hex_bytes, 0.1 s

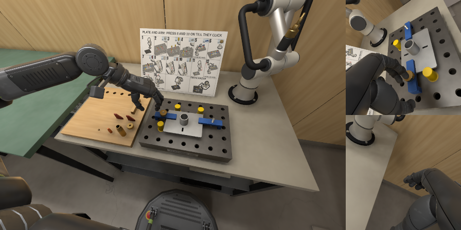R 469 255 102, 0 100 0, 37 0 93, 96, tips 15 -12 123, 21 106 124, 4 106 125, -13 107 122, -28 104 102. L -102 357 306, 2 100 0, -99 2 -12, 40, tips 15 -19 125, 24 -74 126, 6 -74 125, -10 -40 66, -21 -39 60. Base. Head 12 44. Camera 495, -3 80 60, 100 4 0

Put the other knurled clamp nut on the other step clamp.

8067FB7FC8008008000008008008008008008008008008008008008008008008008139318147ED7F984F961800800800800800800800800800800800800800800800800800800800800
